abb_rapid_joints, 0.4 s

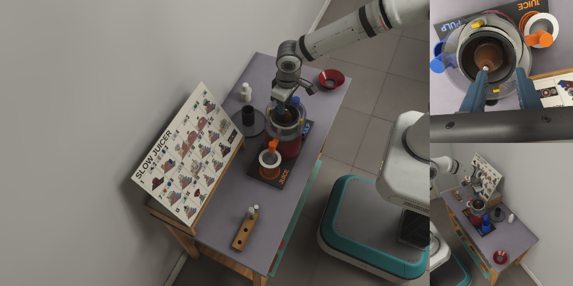R joints -14 19 108 0 54 25, 532 113 317, 0 0 -100, 19 98 0, 33. Torso joints 542. Camera 349 774 1177, 33 -43 -84, -89 -45 -12
MoveAbsJ [-13.6,18.6,107.5,-0.3,53.8,25.0], vmax, fine, tool0;
g_MoveTo 32.9;
Set_torso [541.5];

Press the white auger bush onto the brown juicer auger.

MoveAbsJ [-19.2,21.7,105.8,0.1,52.9,47.6], vmax, fine, tool0;
